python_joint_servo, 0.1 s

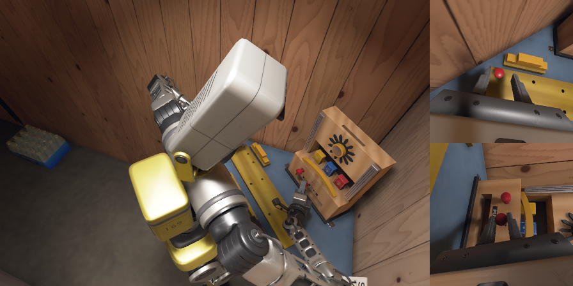R joints 51 42 -106 99 -66 -39 -151, 472 -59 93, 77 61 -19, 4 25 97, 24. L joints 18 73 -66 124 -1 -47 -98, 380 291 61, 67 -4 -74, -5 -100 1, 44. Torso joints 474. Base. Camera -68 -329 1018, 27 55 -79, 89 -45 -1
right.servo_j([0.894, 0.733, -1.844, 1.722, -1.158, -0.677, -2.636])
right.gripper.move(0.024)
left.servo_j([0.318, 1.281, -1.156, 2.162, -0.016, -0.819, -1.709])
left.gripper.move(0.044)
torso.move(0.474)
base.move(0.000, 0.000, 0.000)

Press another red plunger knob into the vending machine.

right.servo_j([0.891, 0.734, -1.843, 1.710, -1.192, -0.683, -2.621])
right.gripper.move(0.000)
